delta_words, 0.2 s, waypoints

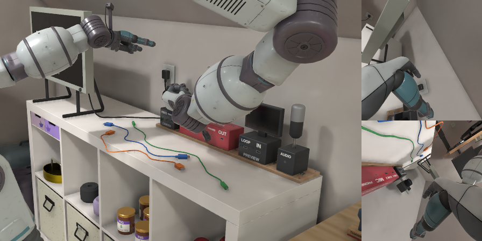R 38 274 1355, 41 -33 85, -84 22 49, 69, tips 22 -5 154, 21 114 155, 8 54 93. L -136 179 1617, 88 24 41, 47 -26 -84, 69, tips 22 5 154, 22 -114 155, 8 -54 93. Camera 493, 1 28 96, 100 -3 0

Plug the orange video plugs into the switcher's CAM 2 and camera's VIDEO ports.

R down 2 away 1 tipaway 2 cw 6 tipleft 1 close 14t500510499i500489498m500500500 L right 2 down 3 near 8 tipnear 5 cw 5 tipleft 4 close 14t500490500i500511497m500500501
